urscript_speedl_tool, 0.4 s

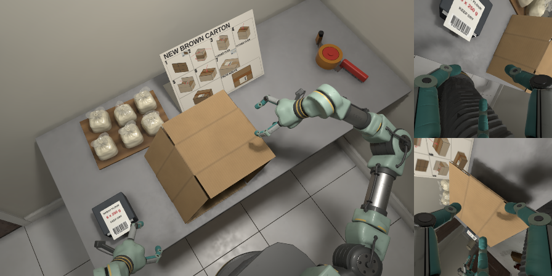R 191 979 490, -56 82 16, 37 41 -83, 88, tips 0 -52 147, 45 26 147, -45 26 147. L -200 1049 112, 13 86 49, -9 -48 87, 88, tips 0 52 147, 45 -26 146, -45 -26 147. Base. Camera 1252, 0 92 40, 100 0 0

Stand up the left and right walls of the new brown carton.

speedl(in_tool([0.137, -0.003, 0.053, -0.18, -0.18, 0.44]), a=5) # right
rq_move(95) # right
set_thumb([0.000, 0.000, 0.000]) # right
set_index([0.000, 0.000, 0.000]) # right
set_middle([0.000, 0.000, 0.000]) # right
speedl(in_tool([-0.010, 0.111, 0.113, 0.00, -0.17, -1.00]), a=5) # left
rq_move(96) # left
set_thumb([0.000, 0.000, 0.000]) # left
set_index([0.000, 0.000, 0.000]) # left
set_middle([0.000, 0.000, 0.000]) # left
set_base([0.000, 0.000, 0.000])
